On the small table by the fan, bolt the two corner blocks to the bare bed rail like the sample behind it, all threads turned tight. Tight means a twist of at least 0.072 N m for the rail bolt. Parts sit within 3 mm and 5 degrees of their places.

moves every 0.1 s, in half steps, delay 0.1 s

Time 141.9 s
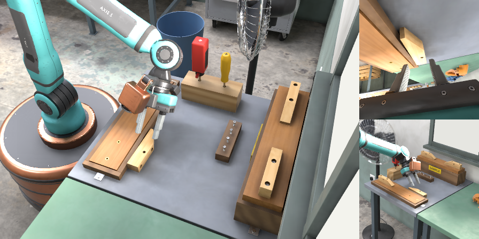C547 R471685407472574439591500458044

R489524480
R485534473
R483536471
R486530474
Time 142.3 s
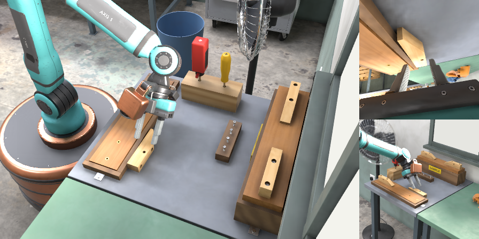C547 R470689404472574439591500458044

R489524480
R500514484
R509506488
R518500490
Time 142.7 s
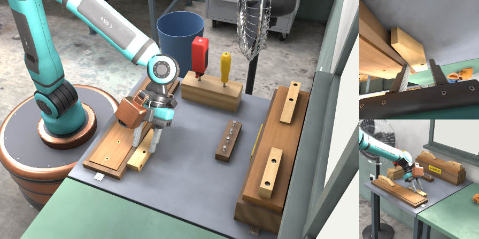C547 R469693401472574439591500458044

R521500491
R520506497
R514514507
R509520514
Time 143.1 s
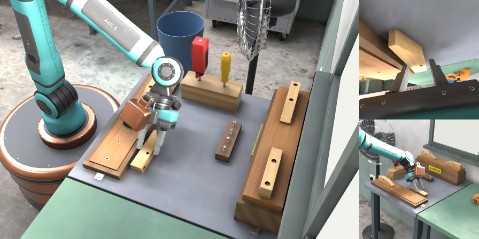C547 R472693400471574439591500457044

R506520517
R505514513
R502508508
hold
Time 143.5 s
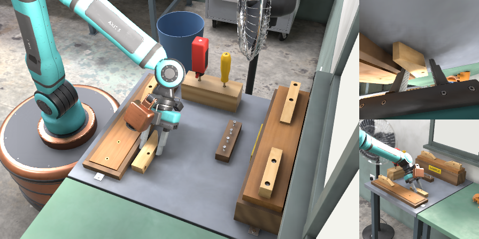C547 R474697402472574439591500458044

hold
hold
R498498500500500500460
R498498500500500500460
R498498500500500500464
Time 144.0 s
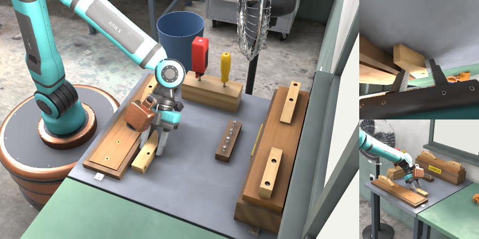C547 R473697402472574439591500458036

hold
R498492500
R500470500502502500500
R500444500505504497500
R504432501515512493500
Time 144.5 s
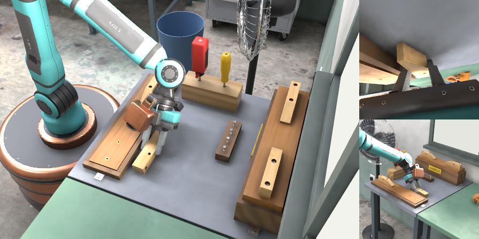C547 R473696402471574440591500457036

R505434505524520486500
R509450504531526483500
R512466506534530478500
R513478505535530475500
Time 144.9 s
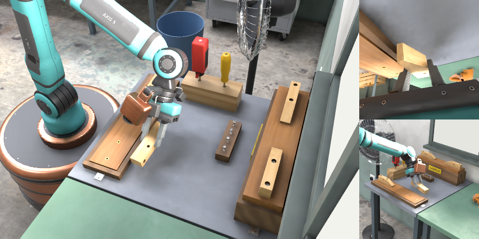C547 R474687402471582450587500450036

R512484506535532475500
R512486506533532474500
R513486505531532472500
R513486505528532471500
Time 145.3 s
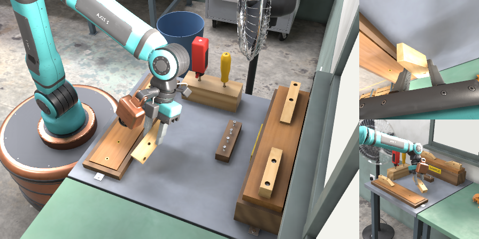C547 R477684403477594473576500434036

R513486505528532471500
R511486504526534469500
R513486503526534469500
R511484504523536468500
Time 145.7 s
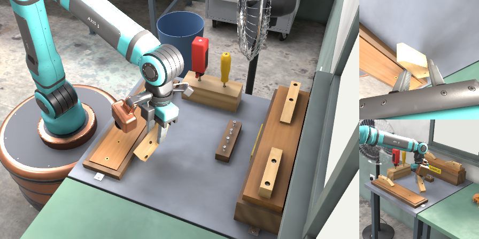C547 R479682404487599489565500424036

R511484504521536468500
R509484502519536467500
R507484503517536465500
R505486503517534465500
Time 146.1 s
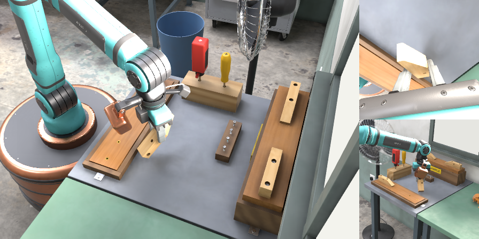C547 R480680404504600502548500413036

R501486506514534464500
R499488506512534462500
R497488507510536463500
R494490508509536461500
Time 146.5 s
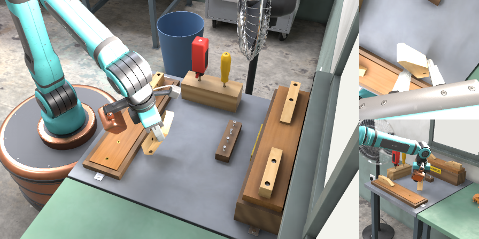C547 R481679404526596508529500404036

R494490508508536461500
R491492506506534462500
R491492506504534462500
R491494504501534461500
